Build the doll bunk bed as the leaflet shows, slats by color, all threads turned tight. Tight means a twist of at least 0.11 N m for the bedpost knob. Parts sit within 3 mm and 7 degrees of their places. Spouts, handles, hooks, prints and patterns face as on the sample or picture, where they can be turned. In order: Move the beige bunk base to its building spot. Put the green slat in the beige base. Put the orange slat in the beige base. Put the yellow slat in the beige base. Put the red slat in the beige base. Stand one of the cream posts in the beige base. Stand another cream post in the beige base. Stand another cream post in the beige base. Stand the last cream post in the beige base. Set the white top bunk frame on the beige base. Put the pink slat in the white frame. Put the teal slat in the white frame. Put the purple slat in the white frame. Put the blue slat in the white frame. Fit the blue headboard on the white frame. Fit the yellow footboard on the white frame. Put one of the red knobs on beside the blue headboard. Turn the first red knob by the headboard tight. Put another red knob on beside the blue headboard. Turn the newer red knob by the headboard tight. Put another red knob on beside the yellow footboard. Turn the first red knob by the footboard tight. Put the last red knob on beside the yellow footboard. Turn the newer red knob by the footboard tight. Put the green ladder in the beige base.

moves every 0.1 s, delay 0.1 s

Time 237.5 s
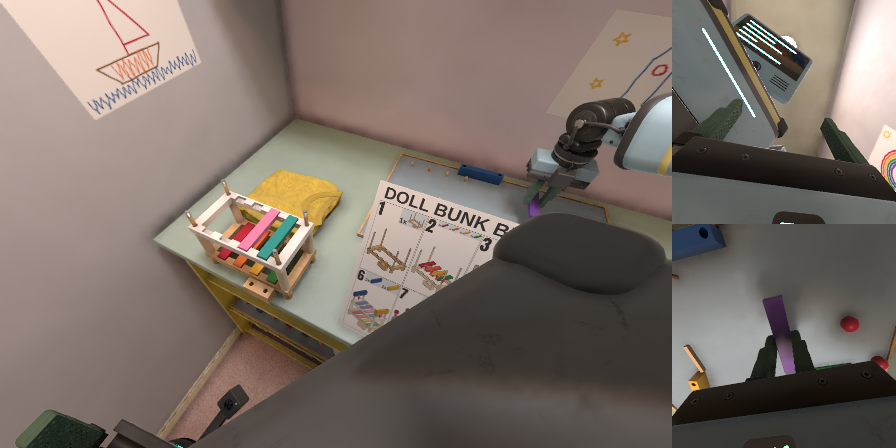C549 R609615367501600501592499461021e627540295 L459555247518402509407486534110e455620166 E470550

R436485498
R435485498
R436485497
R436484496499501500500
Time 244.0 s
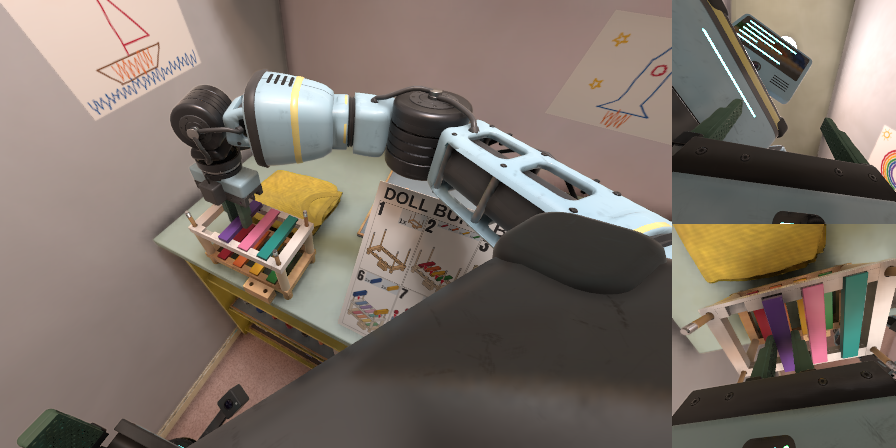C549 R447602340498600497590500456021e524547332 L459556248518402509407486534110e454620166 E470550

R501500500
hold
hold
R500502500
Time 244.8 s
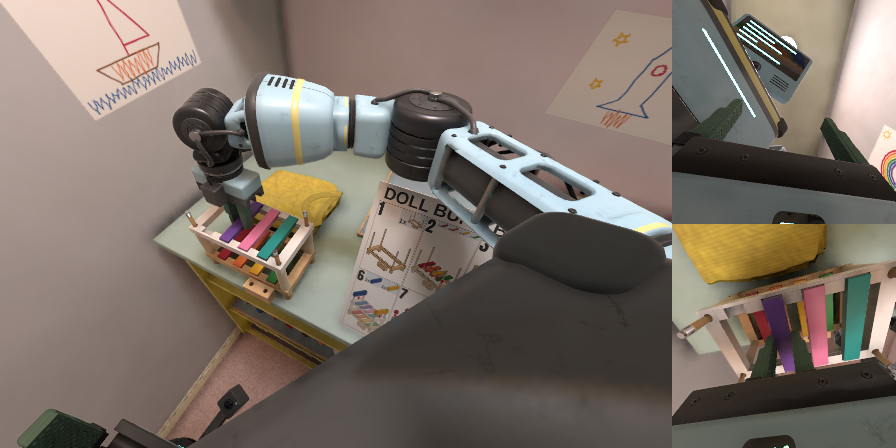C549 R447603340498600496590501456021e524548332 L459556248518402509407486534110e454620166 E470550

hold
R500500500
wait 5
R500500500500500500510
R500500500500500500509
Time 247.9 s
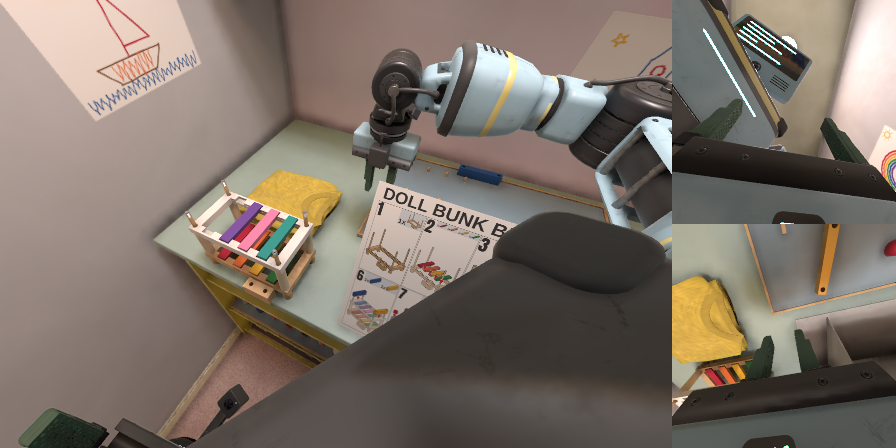C549 R519596356497600496590501456030e591544329 L459556248518402509407486534110e454620166 E470550

hold
hold
B500500499
B497498491
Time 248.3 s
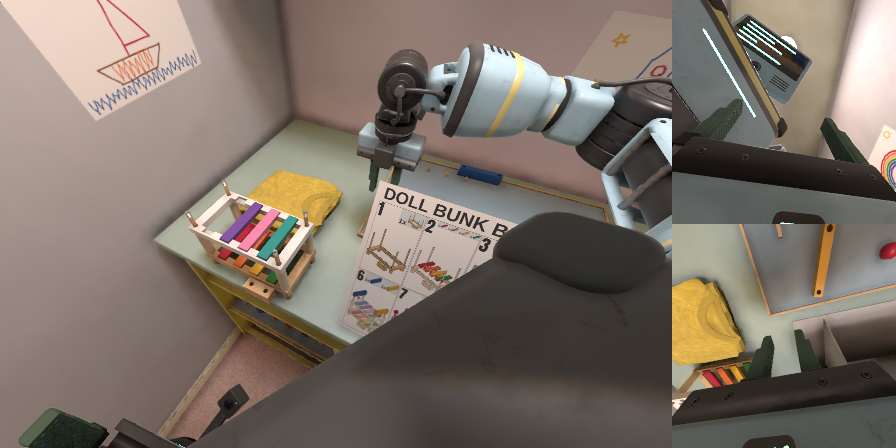C549 R519596356498600496590500456030e591544329 L459556248518402509407486534110e454620166 E470550

B493494477
B488489461
B484486447
B481484437
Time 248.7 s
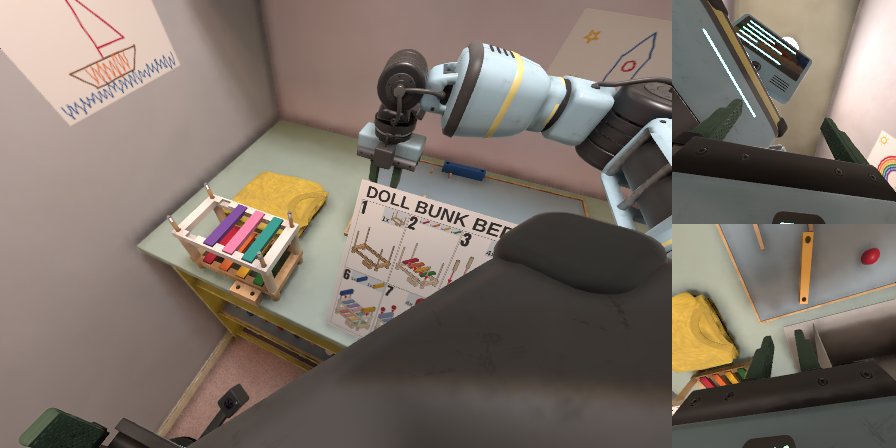C549 R519596356498600496590500456030e596544327 L459556248518402509407486534110e455620167 E470550

B479482431
B479482430
B480483434
B482485442
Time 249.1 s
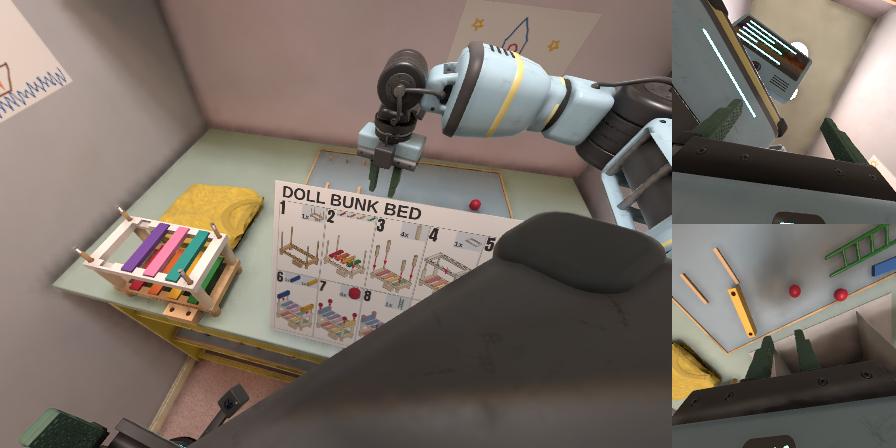C549 R519596356498600496590500456030e595544327 L459556248518402509407486534110e454620167 E470550

B486488453
B490492467
B495496484
hold
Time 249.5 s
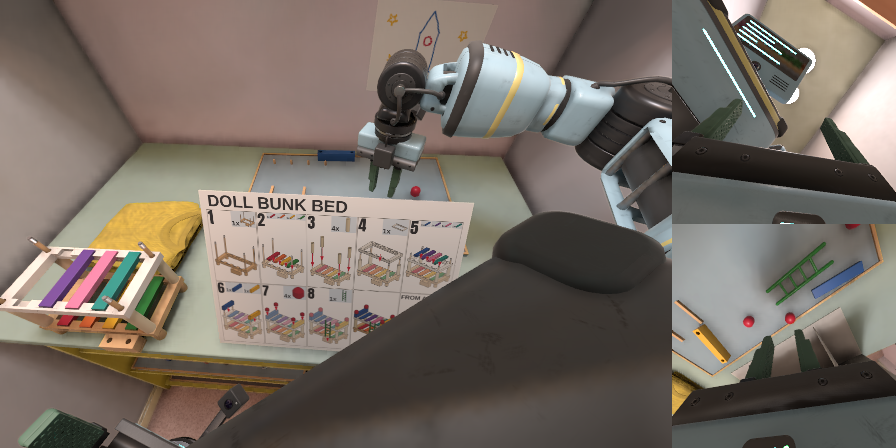C549 R518596356497600496590501456030e591544329 L459556248518402509407486533110e454620166 E470550

hold
hold
R501500500
hold
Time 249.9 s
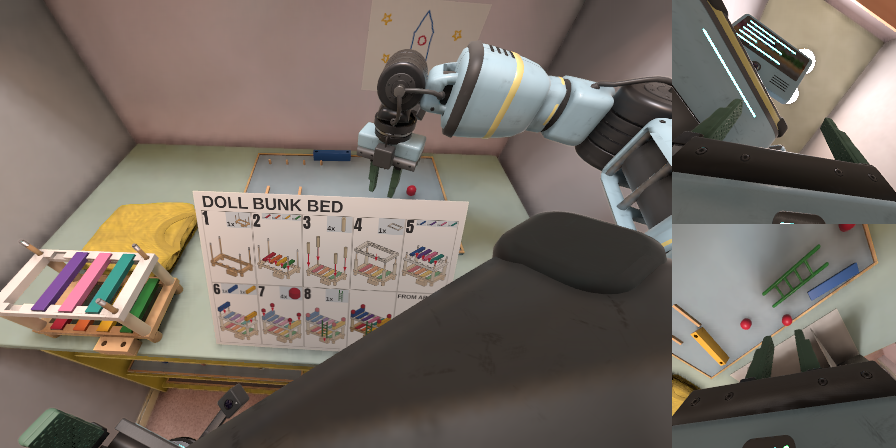C549 R519596356498600496590500456030e591544329 L459556248518402509407486534110e455620166 E470550

hold
hold
R504504499501487500507
R509507498501473501500
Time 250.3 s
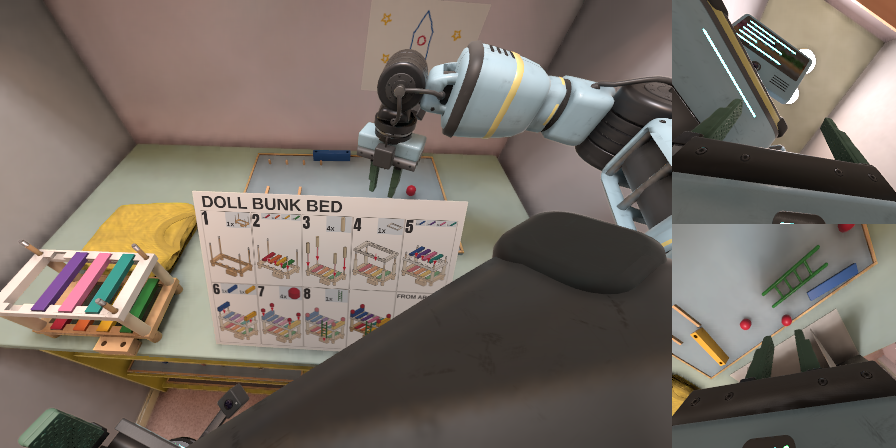C549 R519596356498600496591500458030e592544329 L459556248518402509407486534110e454620166 E470550

R511509497501466501500
R511510496501464501500
R512511496502464501500
R512511497502464501500
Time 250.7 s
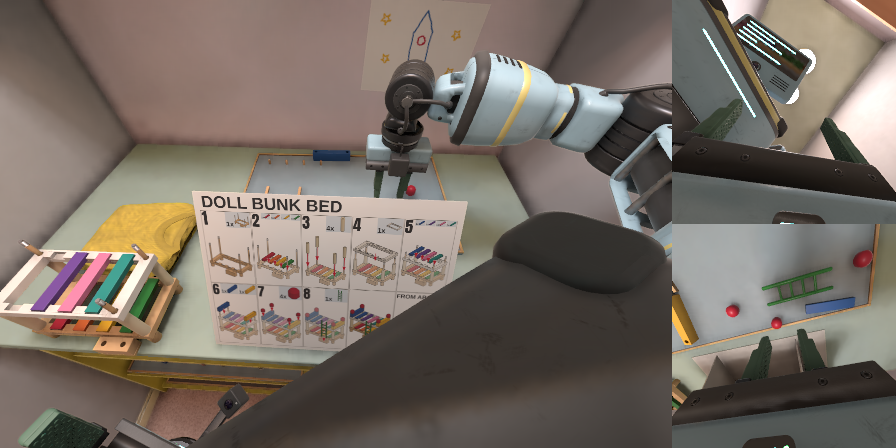C549 R524600354498600497600502507037e596546326 L459556248518402509407486534110e454620166 E470550

R511511497501464501500
R511510497501463500500e510499494
R512510497501463500500e509499494
R512511497501464500500e511499493
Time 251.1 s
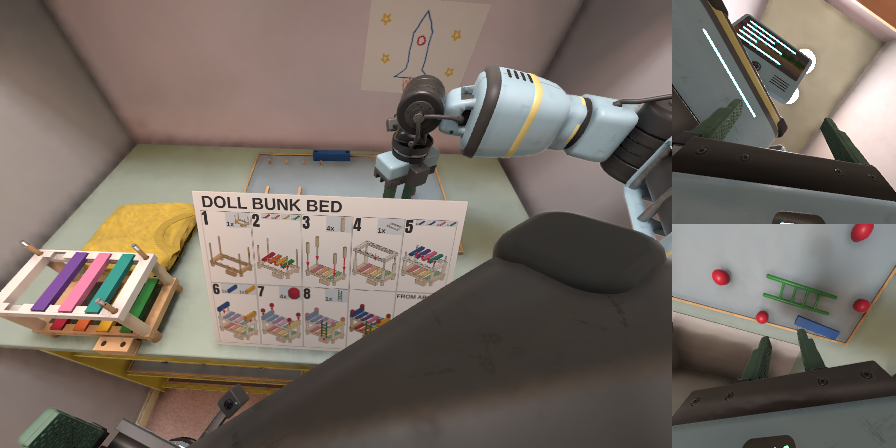C549 R529604353499600499582502558037e601546324 L459556248518402509407486534110e454620166 E470550

R511513496501464500500
R511515497501464500500
R511520497501465500500
R511526497501468500500
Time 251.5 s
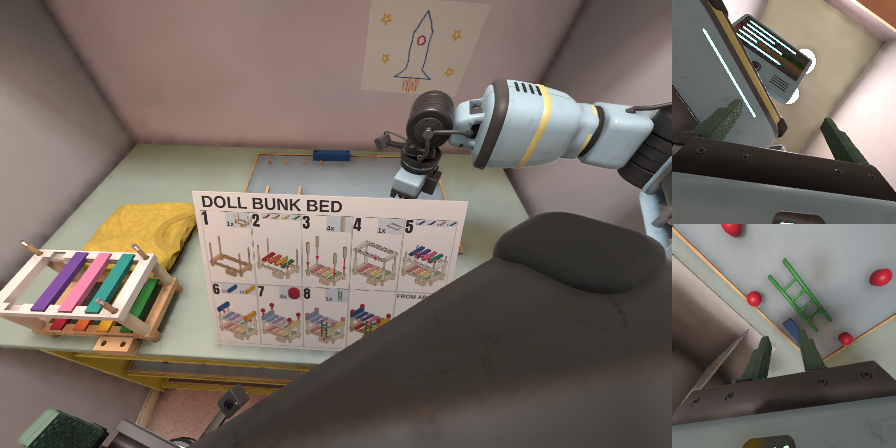C549 R534610352500600500541500591037e604547321 L459556248518402509407486534110e454620166 E470550

R507527498501477500500
R503524499500488500500
R501514499500496500500
hold
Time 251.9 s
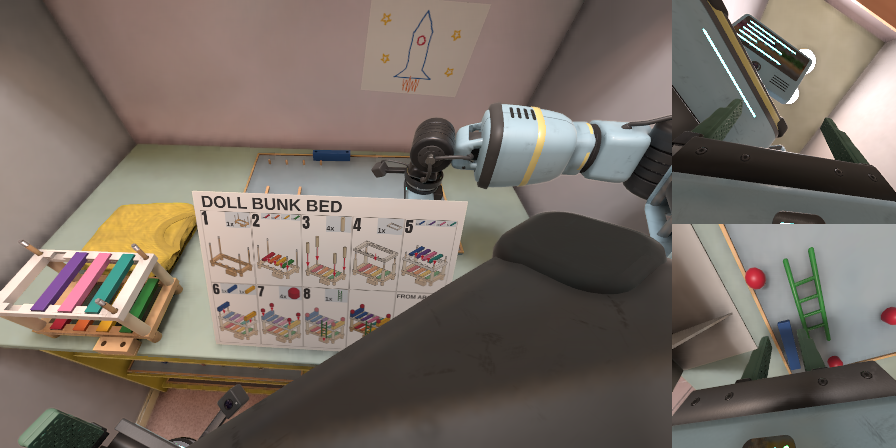C549 R536621351500600500513500599037e605550320 L459556248518402509407486534110e454620166 E470550

hold
hold
R500500501
hold
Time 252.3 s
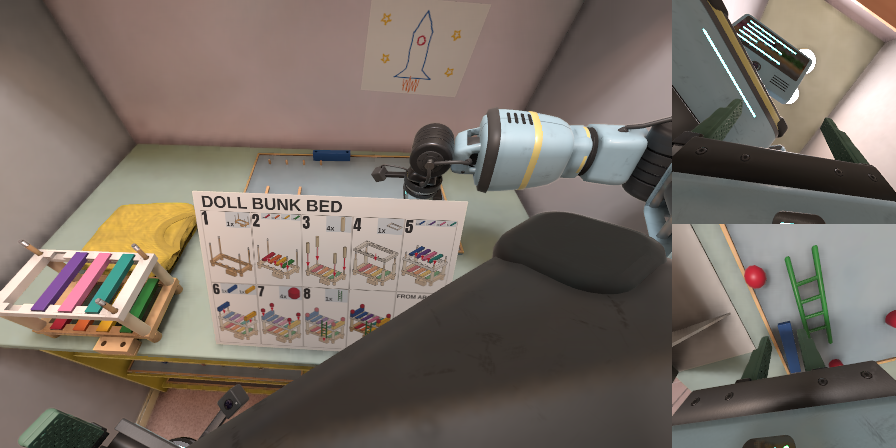C549 R536621351500600501513499599037e605550320 L459556248518402509407486534110e454620166 E470550

R500500500
hold
R501501500
R505506500
R510512500
R512517499
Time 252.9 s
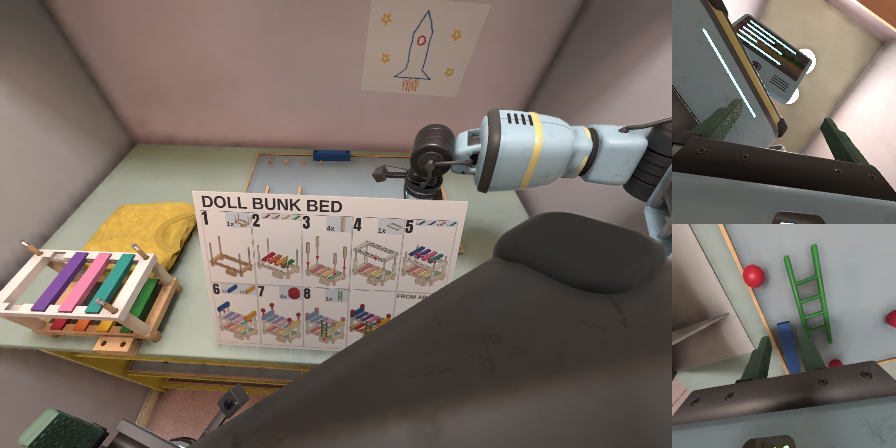C549 R538623351500600501513499599037e606550319 L459556248518402509407486534110e454620166 E470550

R511519499
R506516500
R502513500
R500508500
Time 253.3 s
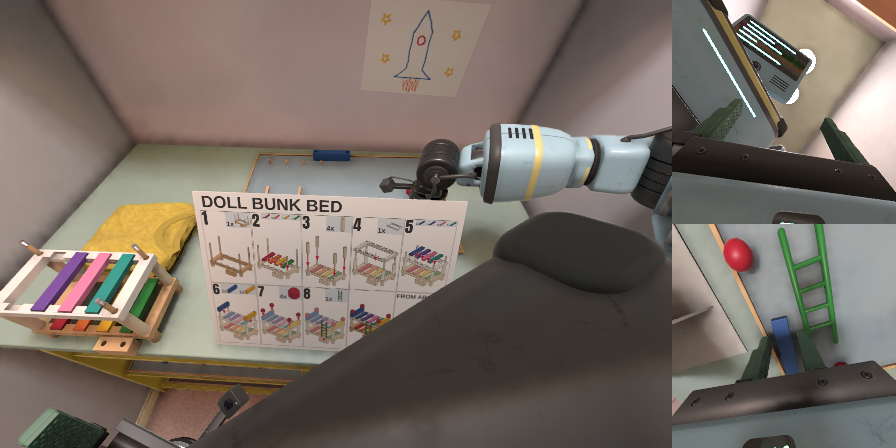C549 R541630351500600501513499599037e607552318 L459556248518402509407486534110e454620166 E470550

R500504500
R500501500
hold
R500500500500500500463
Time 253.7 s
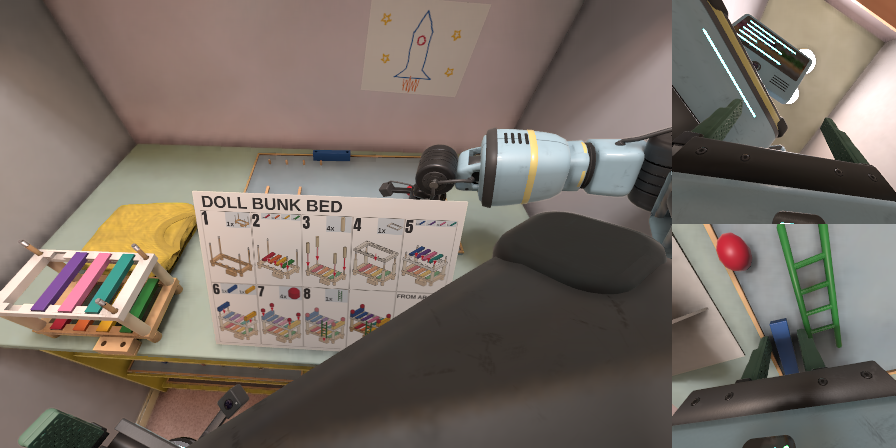C549 R542632351500600501513499599037e607552318 L459556248518402509407486534110e454620166 E470550

hold
hold
hold
hold
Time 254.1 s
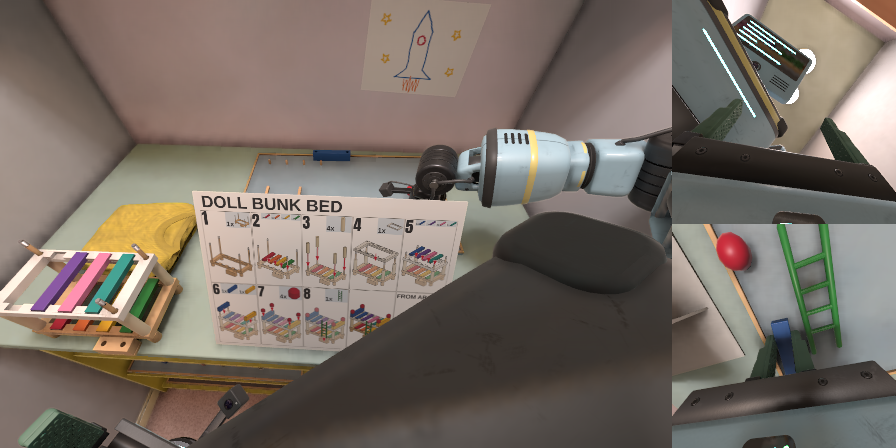C549 R542632351500600501513499599021e607552318 L459556248518402509407486534110e454620166 E470550

hold
R500489500
R500477500
R500463500
R500454500
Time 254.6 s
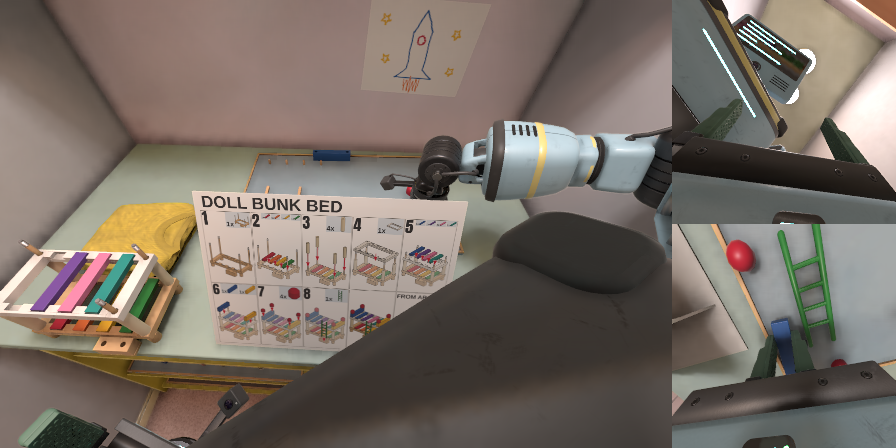C549 R541623351500600501513499599021e609549317 L459556248518402509407486534110e454620166 E470550

R500448500e507484496
R500446500e504484498
R500447500
R500452500
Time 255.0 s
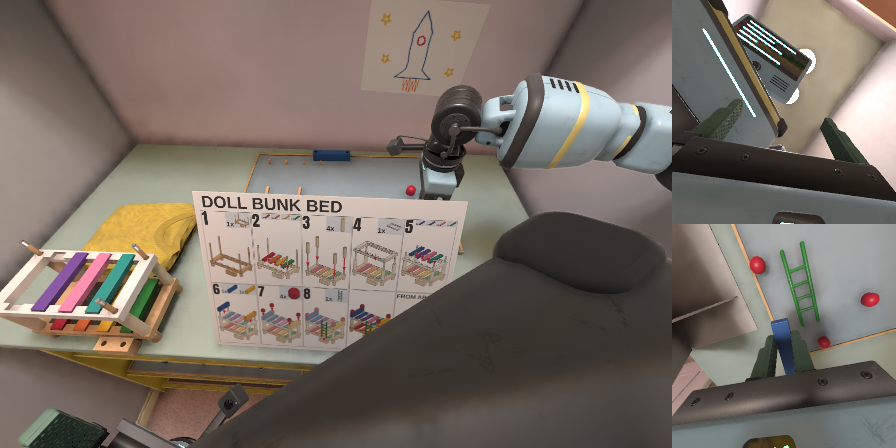C549 R541600351500600501513499599021e611543316 L459556248518402509407486534110e454620166 E470550

R500462500
R500475500
R500488500
R500496500
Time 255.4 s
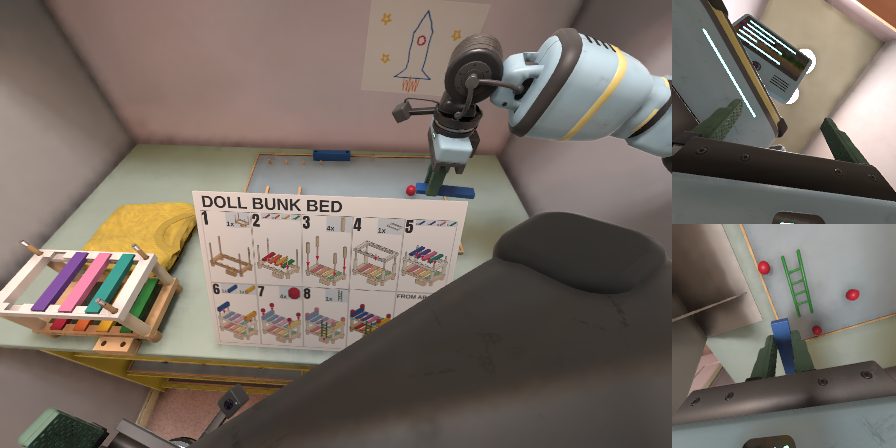C549 R541588351500600500513500599021e610541317 L459556248518402509407486534110e454620166 E470550

hold
hold
B500500501
B501501507
B503503519
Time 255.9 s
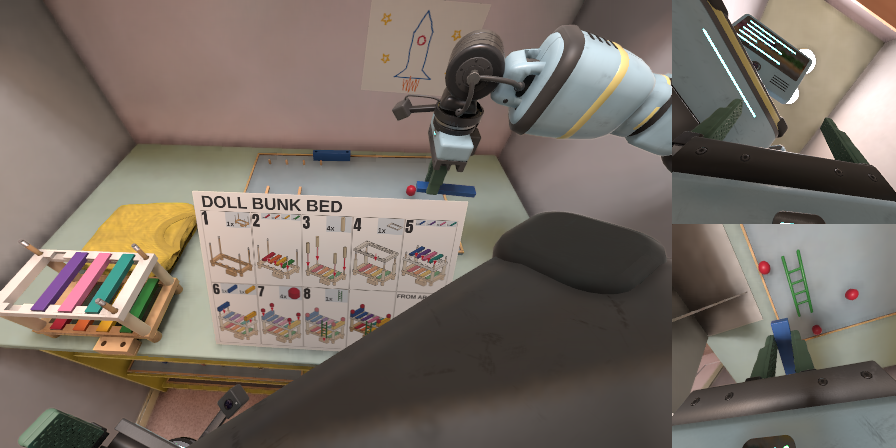C549 R541588351500600501513500599021e609541317 L459556248518402509407486534110e454620166 E470550

B505505534
B507506547
B509507558
B510509566
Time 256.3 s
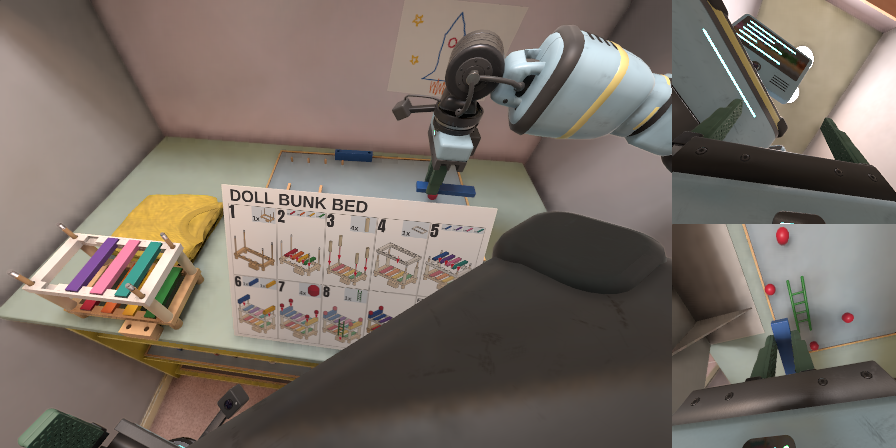C549 R541588351500600500513500599021e607541320 L459556248518402509407486534110e455620165 E470550

B510510572
B511510574
B511510574
B510510571
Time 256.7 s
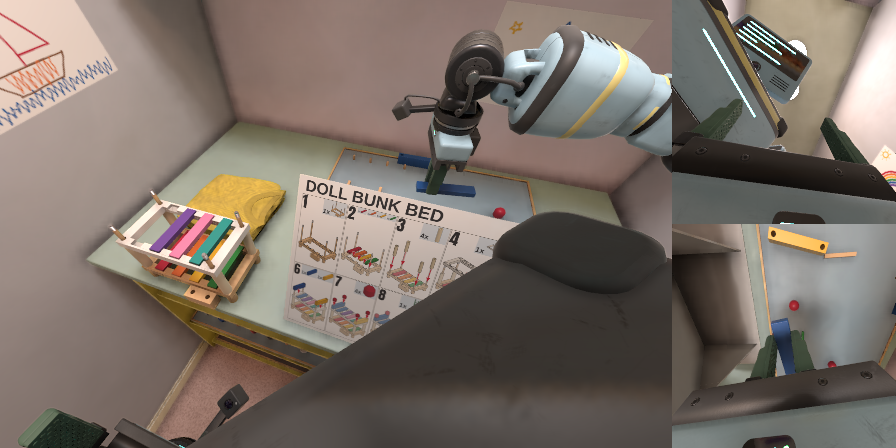C549 R541588351500600500513500599021e606541320 L459556248518402509407486534110e455620165 E470550

B509509565
B508507556
B507506545
B505504533
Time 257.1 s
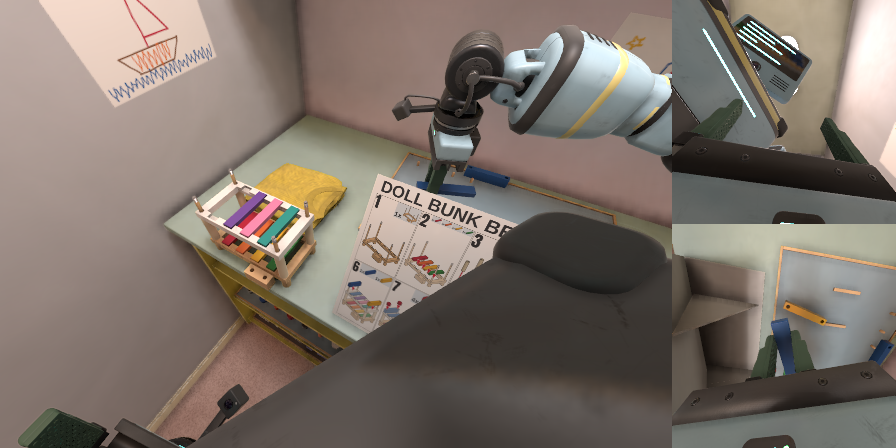C549 R541588351500600500513500599021e608541318 L459556248518402509407486534110e455620166 E470550

B503502520
hold
hold
hold
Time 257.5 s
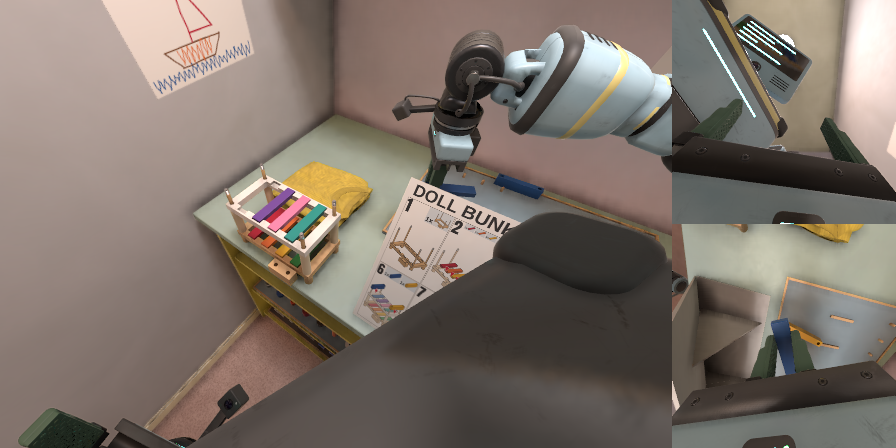C549 R541588351500600500513500599021e610541316 L459556248518402509407486534110e454620166 E470550

hold
hold
R497490500500499500500
R490482500500497500500
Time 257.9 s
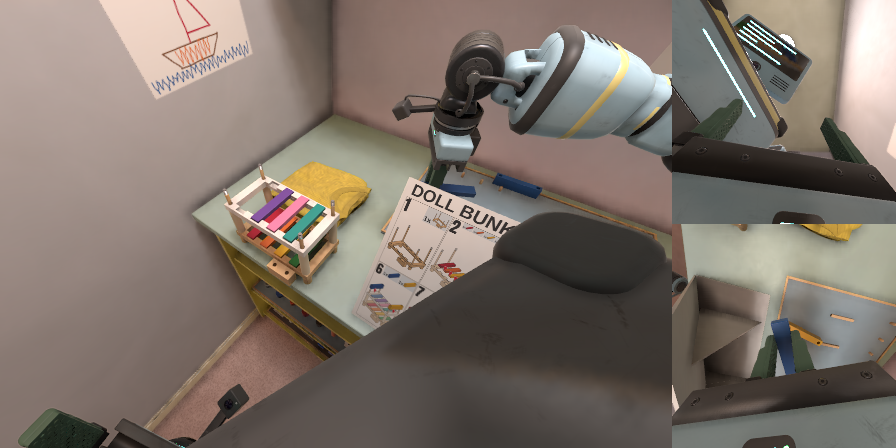C549 R541588350500600500513500599021e610541317 L459556248518402509407486534110e454620166 E470550

R471486501500490500500
R451496502500484500500
R440502502500480500500
R437504502500479500500
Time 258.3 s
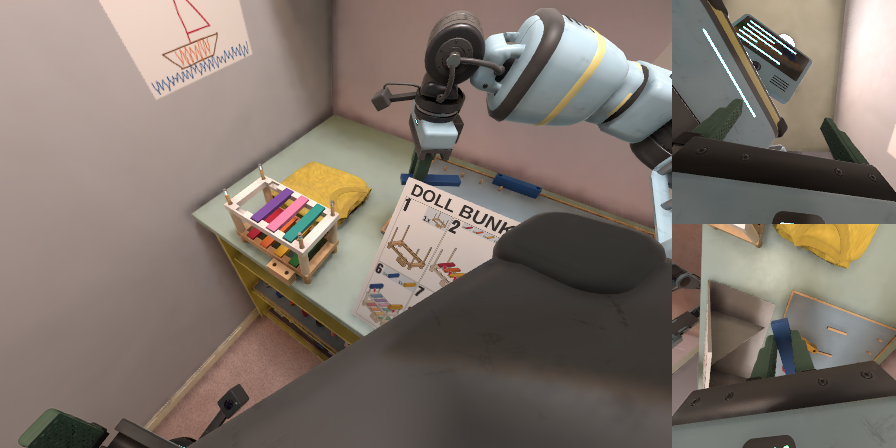C549 R526583351500600500496500600021e595541327 L459556248518402509407486534110e454620166 E470550

R436505502500478500500e444499525
R436505502501478500500
R436505502501479500500
R437506502500479500500
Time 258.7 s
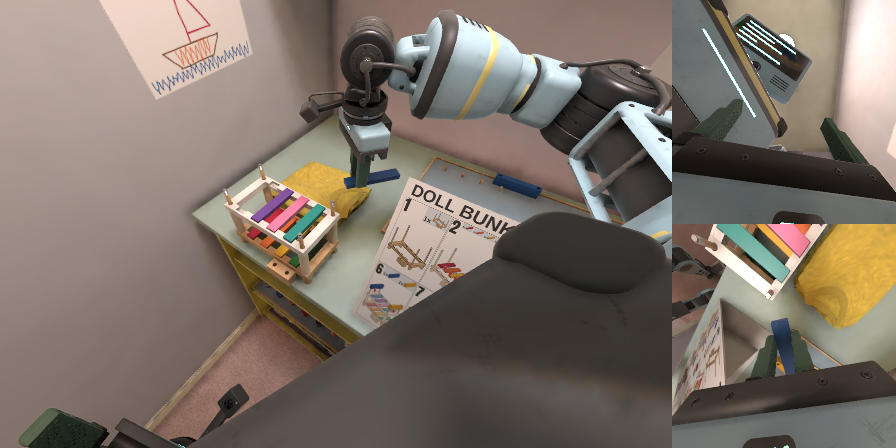C549 R499585352500600501464500593021e569541336 L459556248518402509407486534110e454620166 E470550

R437505502500478501500
R436505502500478501500
R436505503501479501500
R438506503501479501500
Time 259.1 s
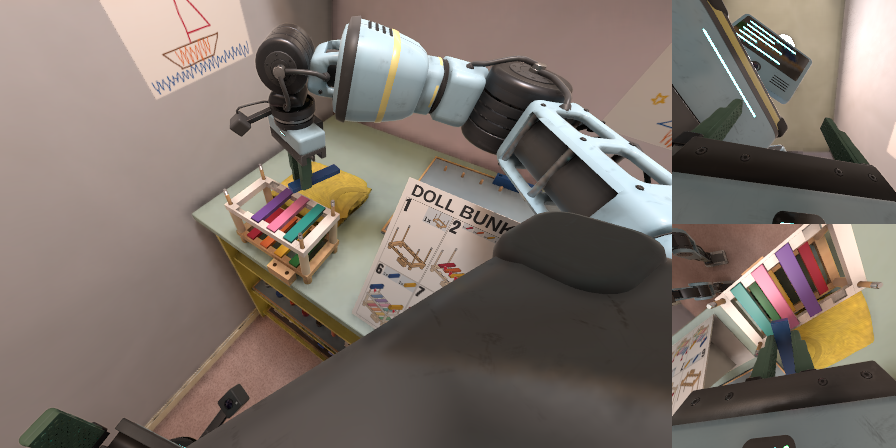C549 R471588353500600500436500577021e542542337 L459556248518402509407486534110e454620166 E470550

R445513502501482500500
R456521502501485500500
R474525502500491501500
R491524502500497501500
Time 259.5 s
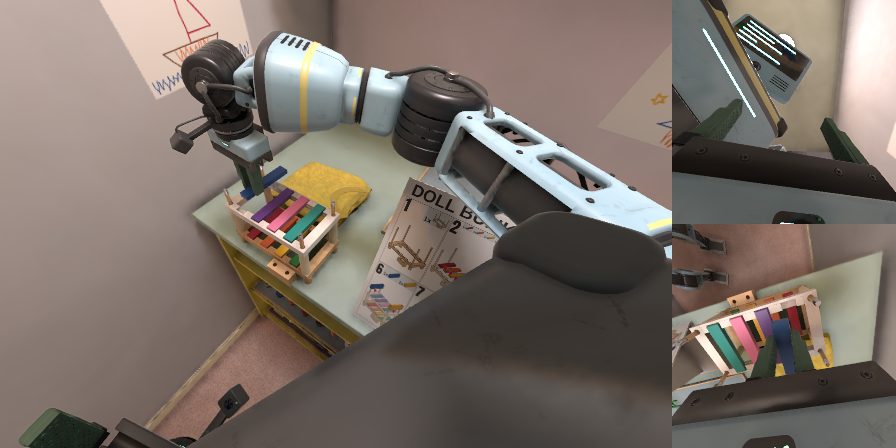C549 R449594353501600501419500558021e522544331 L459556248518402509407486534110e455620166 E470550

R500515502
hold
R500500500
hold
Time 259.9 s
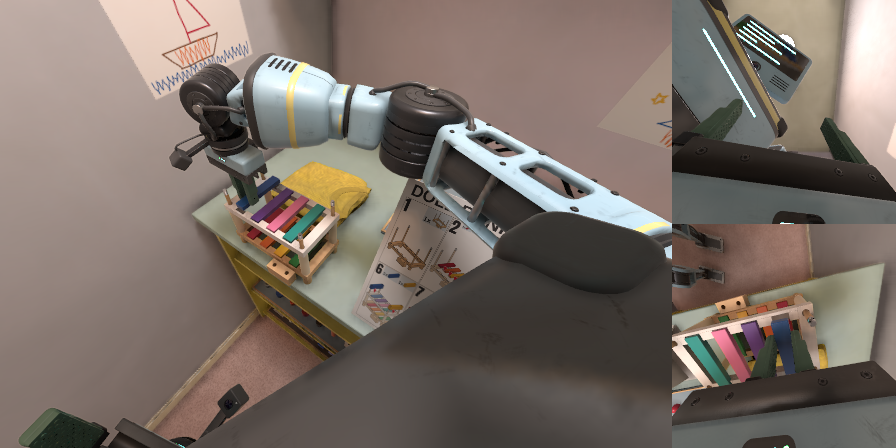C549 R448599354500600501418499557021e522546331 L459556248518402509407486534110e454620166 E470550

hold
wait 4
R499501500500499500500
R498502499
R497503499500499500500
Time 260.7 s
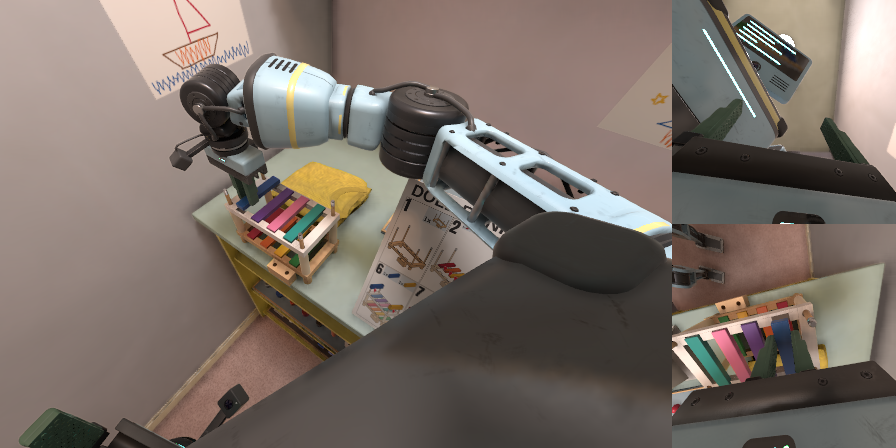C549 R448600354500600501418499557021e522546331 L459556248518402509407486534110e454620166 E470550

R498504499
R500505500
R501505500
R500500500
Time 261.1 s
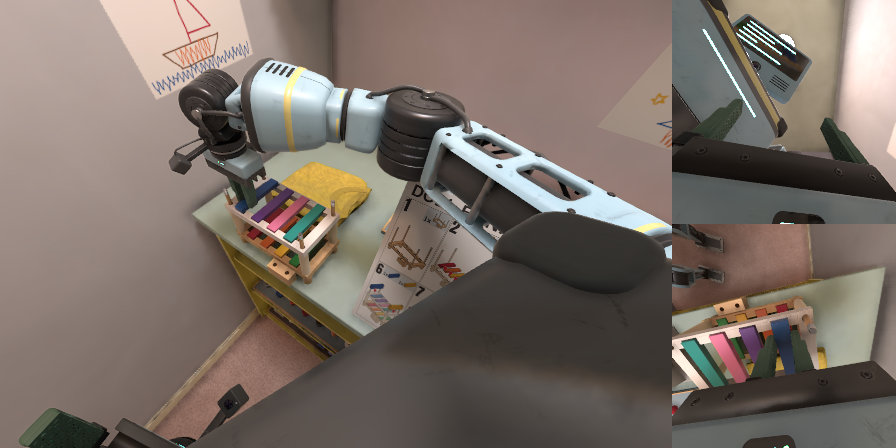C549 R447601353500600501417499556021e521547331 L459556248518402509407486534110e454620166 E470550

hold
hold
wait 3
R501500501
R502499501501500500500
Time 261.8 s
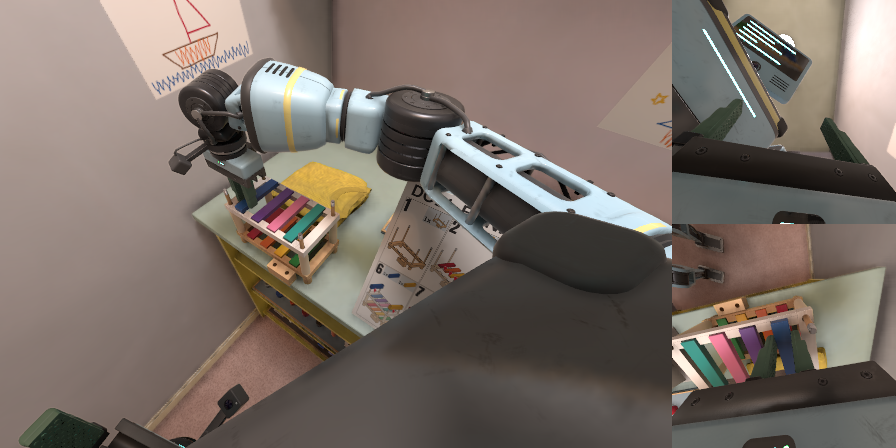C549 R447601353500600501417499556021e521547331 L459556248518402509407486534110e454620166 E470550

R502499500502500499500
R500501500
R499504500
R500506500
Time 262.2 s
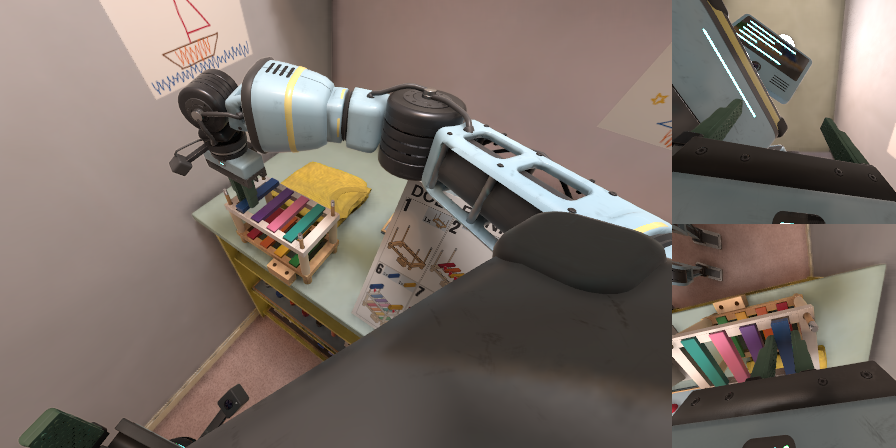C549 R448601353501600503417499556021e521547331 L459556248518402509407486534110e454620166 E470550

R501505500
R500503500
hold
hold
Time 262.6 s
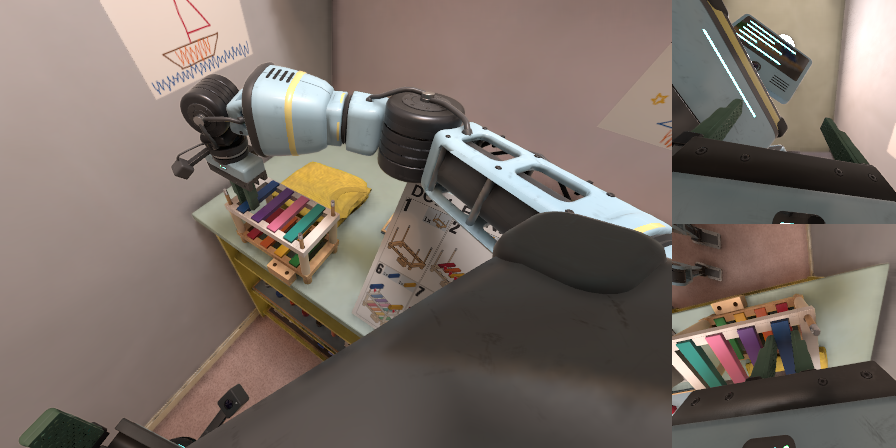C549 R448603353501600503417499556021e521548331 L459556248518402509407486534110e454620166 E470550

hold
R500501500500500500510
R500501500500500500504
hold
hold
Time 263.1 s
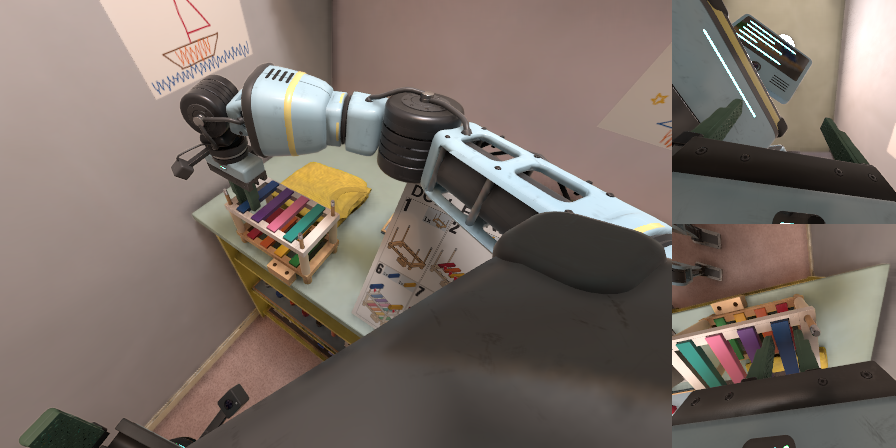C549 R448603353501600503417499556025e521548331 L459556248518402509407486534110e454620166 E470550

hold
hold
R502488500
R506478502500501500508
R520476506501505500500
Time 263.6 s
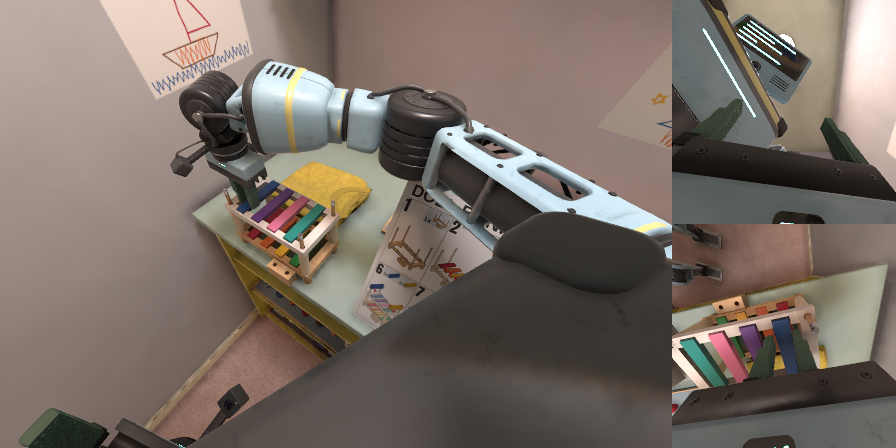C549 R449598354501600503418499557032e523545331 L459556248518402509407486534110e454620166 E470550

R536483509501509499500
R550493514501513499500
R557505515501515500500
R561511516501516500500
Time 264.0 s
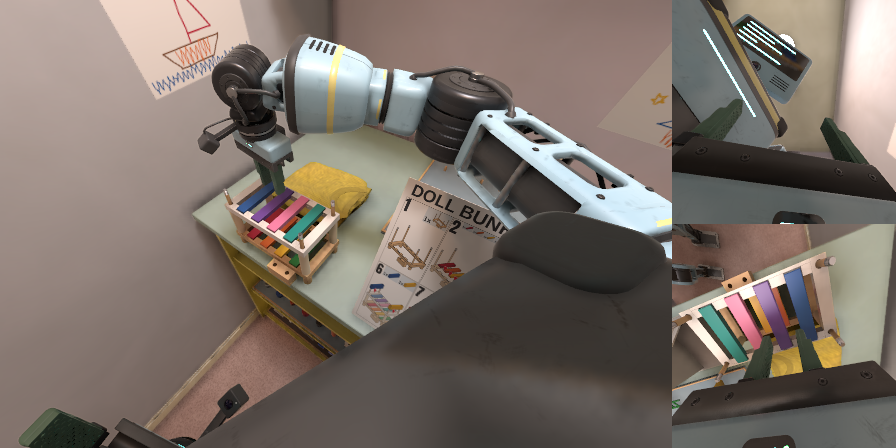C549 R468595359502600504429498570033e542544337 L459556248518402509407486534110e454620166 E470550

R562510516501516500500
R561509516501515499500
R561510516501515499500
R561510516502516499500
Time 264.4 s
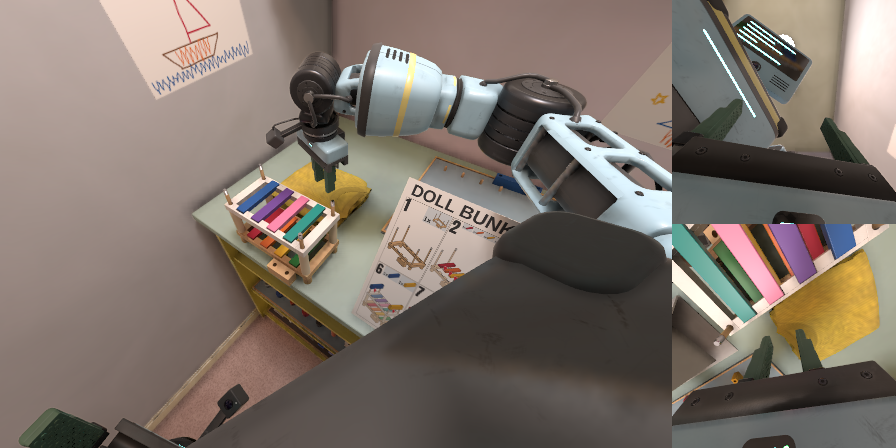C549 R495599366503600506447497585033e566547337 L459556248518402509407486534110e454620166 E470550

R561510516502516500500
R561510516502516500500
R561510516502515500500
R561510515502515500500
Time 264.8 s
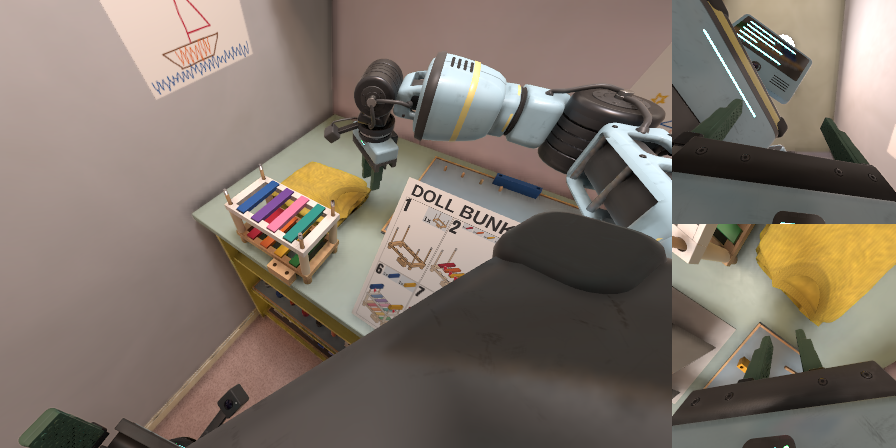C549 R521604373505600508469494595033e586548331 L459556248518402509407486534110e454620166 E470550

R561509516502516500500e537496482
R561509516502516500500
R561509517502516500500
R561510516502515500500
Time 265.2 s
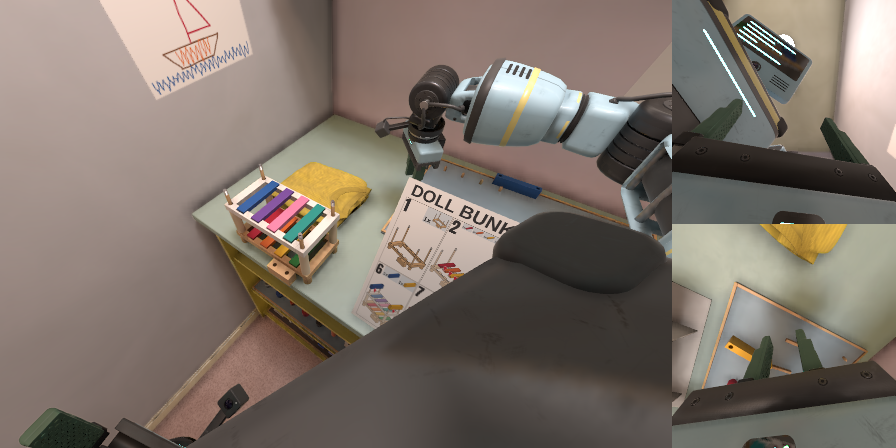C549 R548608380506599510492491599033e602547323 L459556248518402509407486534110e454620166 E470550

R561510516503515500500
R561510516503516501500
R560510516502516501500
R561510516502515501500
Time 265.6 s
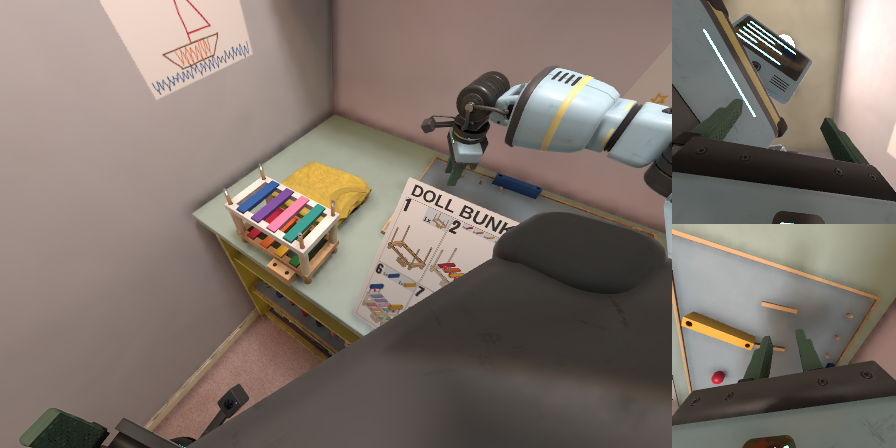C549 R575612387508599511515488598033e611547316 L459556248518402509407486534110e454620166 E470550

R561510516503515500500
R561509516503515500500
R560509516503515501500
R560509516503515501500
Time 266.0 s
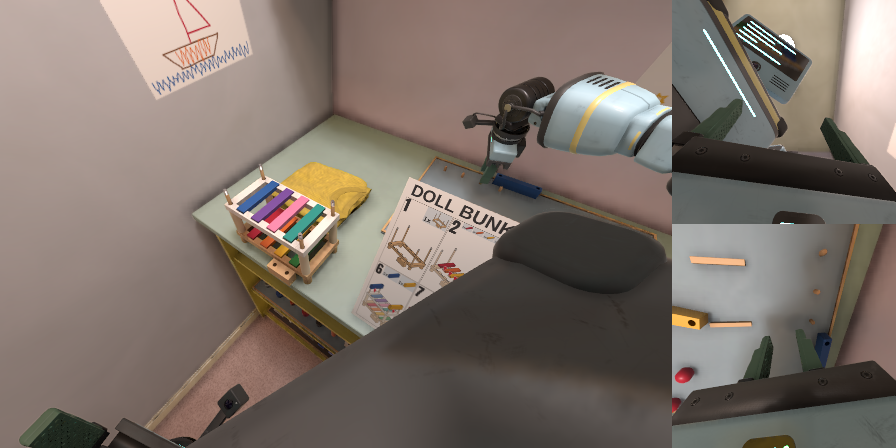C549 R601616394509599513537484592033e614547313 L459556248518402509407486534110e454620166 E470550

R556509515503515501500
R544507511503512500500
R530505508502508500500e493501507
R515502505
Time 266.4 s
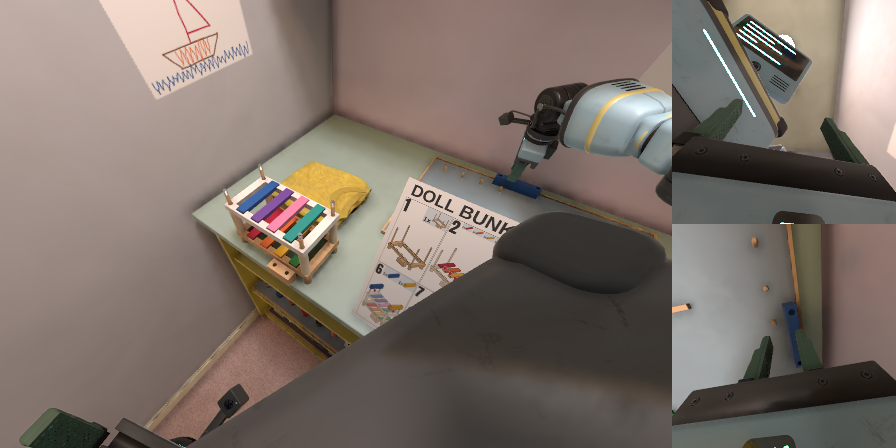C549 R621619398511598515553482583033e611549315 L459556248518402509407486534110e454620166 E470550

R505500502
hold
hold
hold
